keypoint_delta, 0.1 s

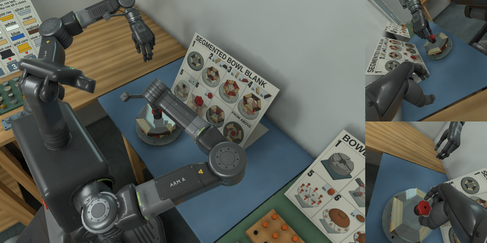R -104 810 688, 0 100 0, -7 0 100, 29, tips 12 17 124, 18 77 125, 7 44 69, -10 41 63, -21 40 56. L -176 767 958, 0 100 1, -59 -1 81, 48, tips 15 -15 125, 23 -78 126, 6 -79 126, -10 -40 66, -21 -39 60. Base. Camera 931, -1 79 61, 100 1 0

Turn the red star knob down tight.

R500501500500499510502499489t482508500i517492500m500500500r500500500l500500500 L500500500503500496498500504t500500500m500500500r500500500l500500499 B500500500
